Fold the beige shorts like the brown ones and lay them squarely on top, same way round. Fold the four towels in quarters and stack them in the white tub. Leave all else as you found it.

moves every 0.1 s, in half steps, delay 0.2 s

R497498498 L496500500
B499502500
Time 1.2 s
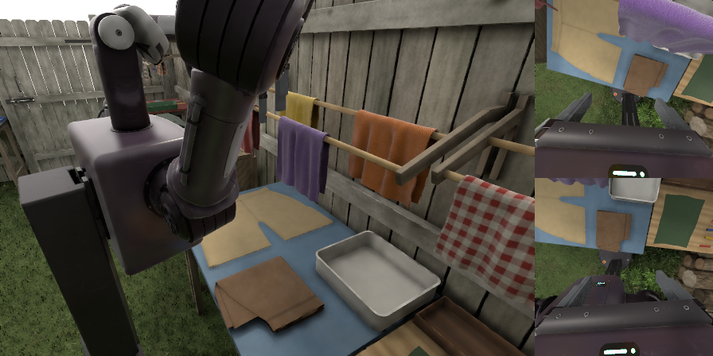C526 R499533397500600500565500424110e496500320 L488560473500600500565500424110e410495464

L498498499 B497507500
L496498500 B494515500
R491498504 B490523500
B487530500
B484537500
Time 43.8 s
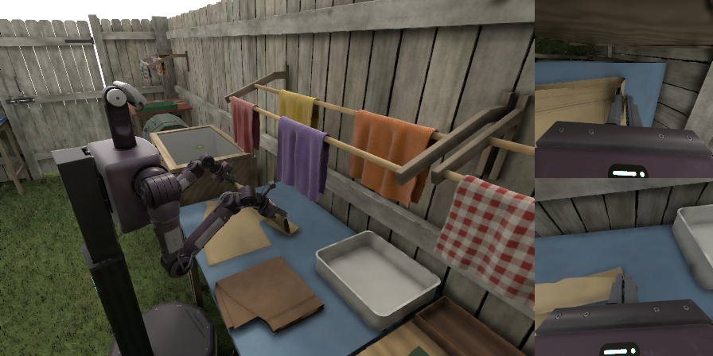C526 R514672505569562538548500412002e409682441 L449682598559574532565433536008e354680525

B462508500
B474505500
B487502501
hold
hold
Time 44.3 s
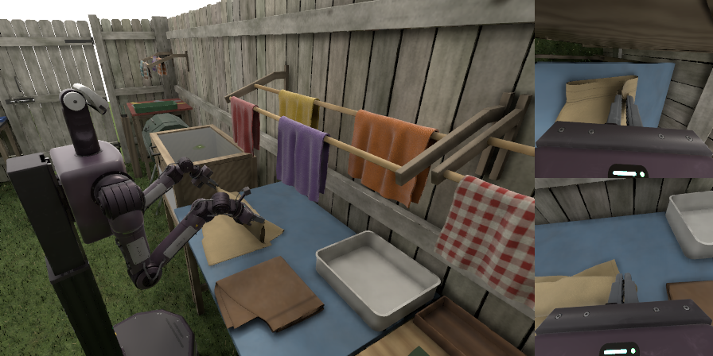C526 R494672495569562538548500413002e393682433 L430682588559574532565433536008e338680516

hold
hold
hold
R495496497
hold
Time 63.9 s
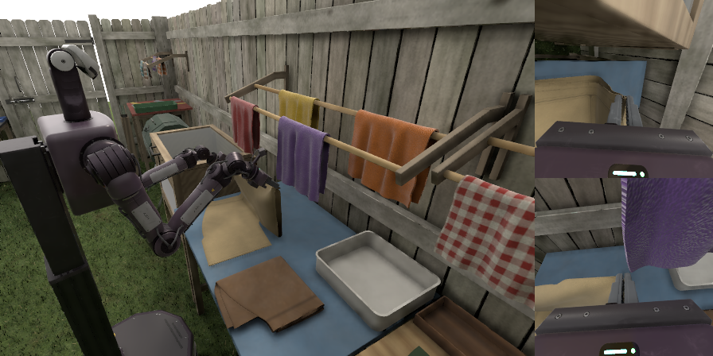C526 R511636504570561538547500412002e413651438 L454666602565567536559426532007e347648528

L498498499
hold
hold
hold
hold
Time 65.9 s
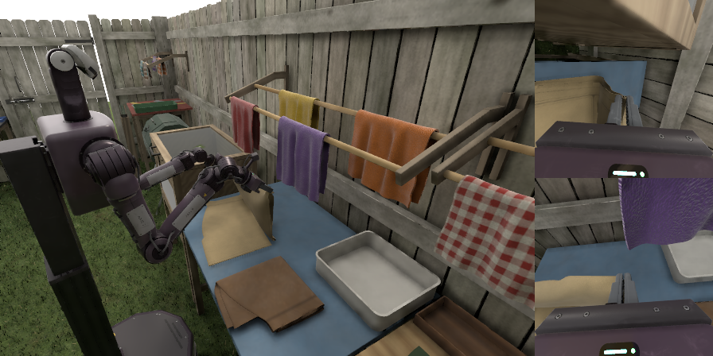C526 R503640499570561538547500412002e406654431 L451668601567564537557423530007e343650526

R471518483 L490504494
R471518483 L490506494
R468520483 L487508495
R468522483e465502481 L487508495
R468522483e463500485 L487508495
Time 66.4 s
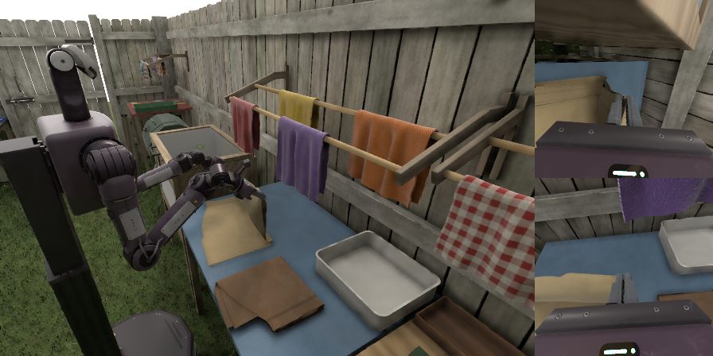C526 R496645495570561538547500412002e397655424 L448670599567564537557423530007e341651524

R468522483 L488508493
R469522482 L488508493
R469524482 L487510495
R469524482499500502500 L485512494501500498500
R466526482 L485512494
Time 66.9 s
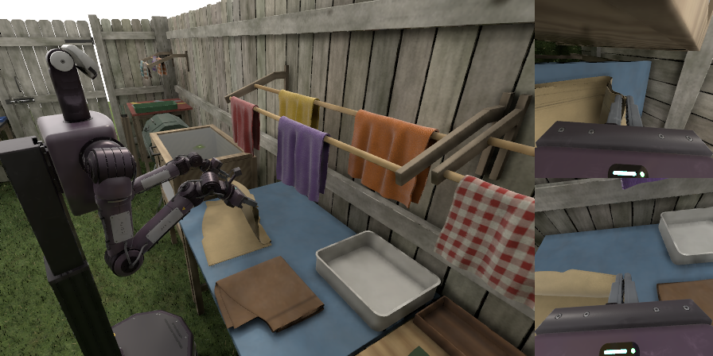C526 R487651491570561538548500412002e385654419 L446673598567564537557423530007e338652522

R466528482499500502500 L485512494501498498500
R469530482 L483514493501498498500
R469530482499502502500 L485514491502500497500
R469530482498502503500 L485516494
R471532483 L487516495501500498500
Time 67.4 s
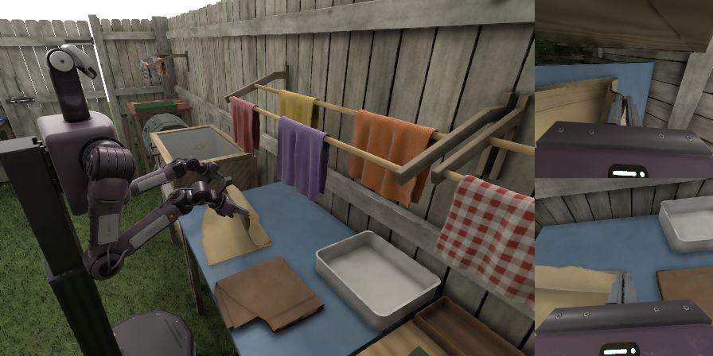C526 R479659486569563537548500412002e373650412 L442677596568563538555422530007e334654519

R470536484 L487518495
R470538484499500502500 L485520494
R471538483 L485520494
R472540484499500502500 L485522494
R472544484499500502500 L487522495
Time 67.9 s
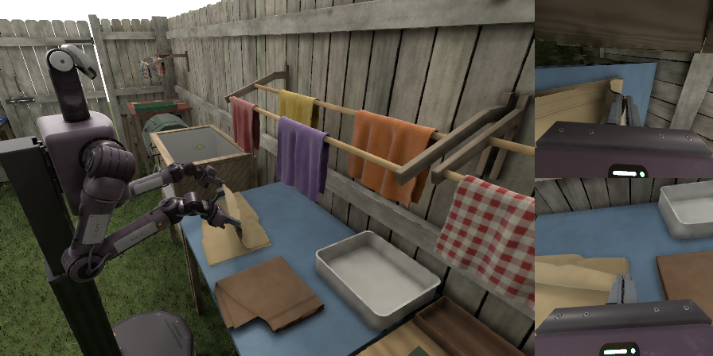C526 R471669482567564536547500412002e364645406 L438682594569562538554421529007e330654516

R474544485499500502500 L489522496
R476542486498500503500 L490522497
R479538488 L490520497
R481536489497500501500 L490518497
R481534489 L493518496
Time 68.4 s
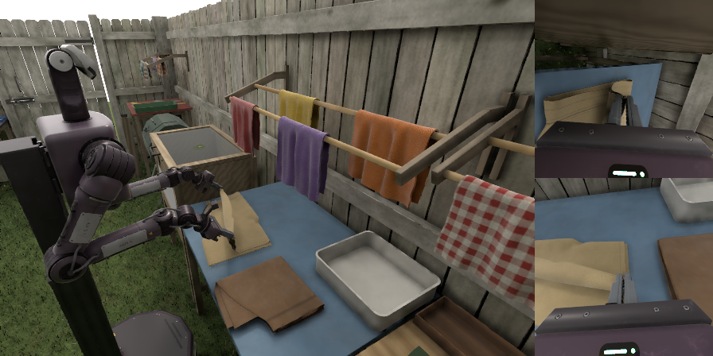C526 R464681479566566536547500412002e358641402 L436689593569562538554421529007e328655515

R484532488499500502500 L495518497
R486532489 L495518497
R487532490499502502500 L494516499
R487530490 L492516498
R487528490497500501500 L494516499
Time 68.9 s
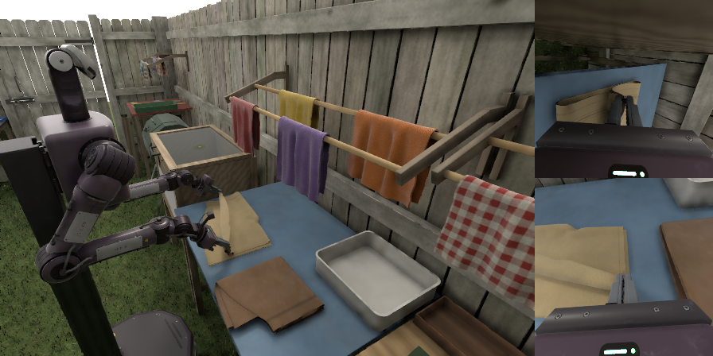C526 R460691476565567535548500412002e356639400 L434694592569562538554421529007e327655514

R489528491496500502500 L496514500
R492528493 L496514500
R494524494 L497514501
R497514493
hold
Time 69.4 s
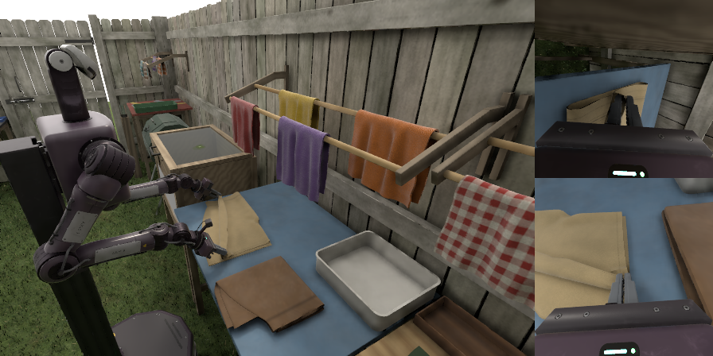C526 R457698475564569534548500412002e356638399 L433699592569562538554421529007e327655514

hold
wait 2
R499498495499500502516 L497494501500500500510
R499498495499500502534 L497490501500500500527
R499498495 L496488500
L496490500
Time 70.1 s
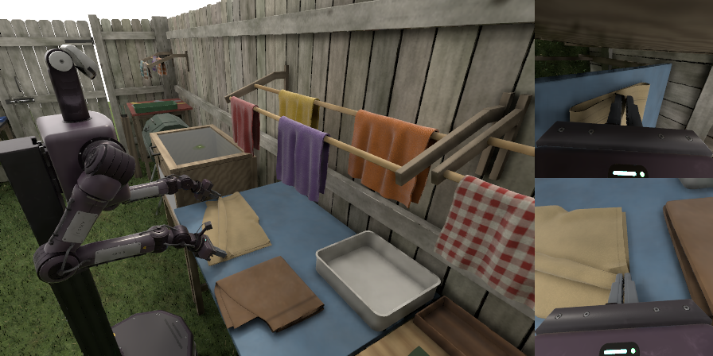C526 R457700475563569535548500412002e356638399 L433699592569562537555421529007e326655514

R498498496
R497496498 L499496497
L498496496
R497498498
L495498497
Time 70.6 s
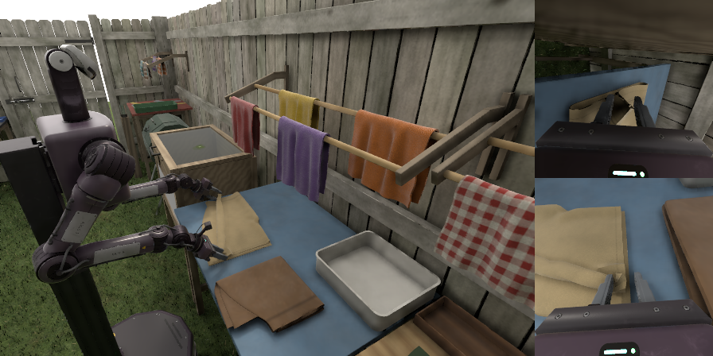C526 R456699474563569534548500412036e355638399 L433697592569562538554421529034e326655513

R495498497 L495498497
R490496494 L490498494e488500500
R485494491 L485498491
R478494489 L476496486
R473492486 L470496484
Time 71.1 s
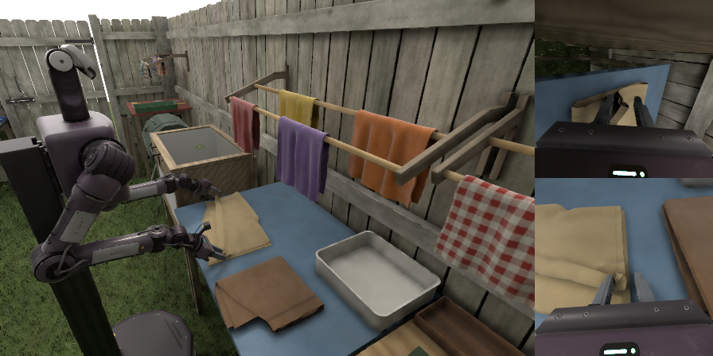C526 R455699473563569534548500412036e354636398 L431697591569562538555421529034e324655512

R471490485 L466498482
R471488485 L466496482
R476486486 L468496483
R479486488 L471496483
R485486491498500503500 L474492485497500505500
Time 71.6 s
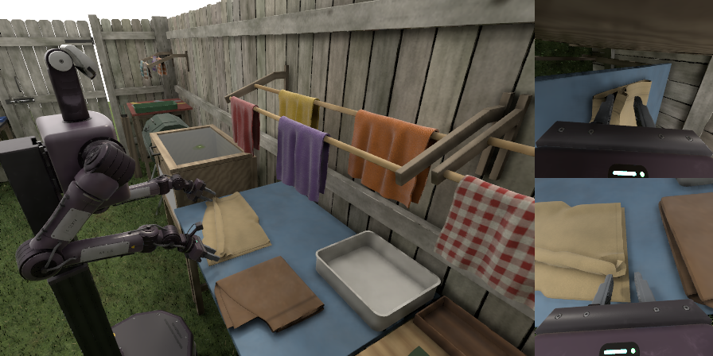C526 R448697470563569534548500412036e349630394 L423696586569562538554421529034e317654506

R488484493495500509500 L476490486494500510503
R488480493494500510500 L480484486494500510500
R489476496494500510503 L482480483496500511504
R490472494494500510500 L482472480495500513500
R491470495496500511500 L482470483493500512500
